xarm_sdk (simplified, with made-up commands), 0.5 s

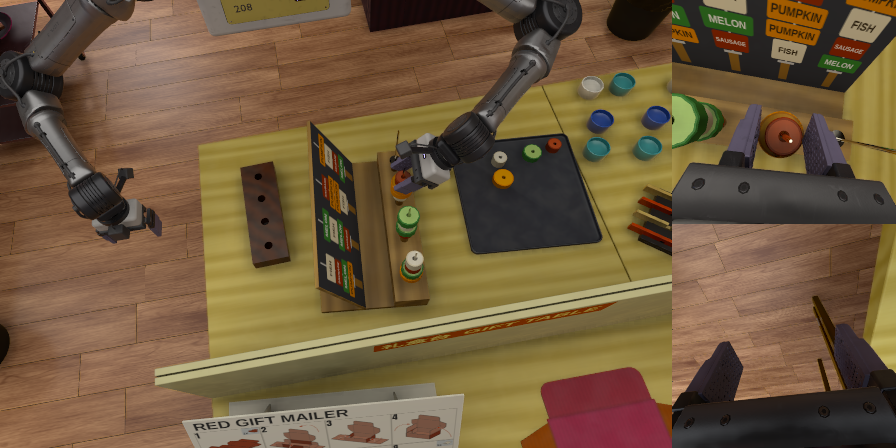R 377 -413 88, 0 0 -100, 0 100 0, 94. L 396 205 175, -5 -67 -74, -100 8 0, 44. Base. Camera 877 36 1047, -41 1 -91, 15 99 -5
right.set_servo_cartesian([376.7, -412.9, 87.7, -180.0, 0.0, -180.0])
right.set_gripper_position(850)
left.set_servo_cartesian([395.7, 205.1, 174.7, -180.0, -42.2, -94.5])
left.set_gripper_position(402)
base.move(0.0, 0.0, 0.0)

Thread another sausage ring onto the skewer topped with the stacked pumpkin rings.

right.set_servo_cartesian([376.4, -413.1, 88.1, -179.9, 0.0, -180.0])
left.set_servo_cartesian([397.6, 272.8, 176.0, -180.0, -42.2, -94.5])
left.set_gripper_position(408)
base.move(0.2, 0.0, 0.0)
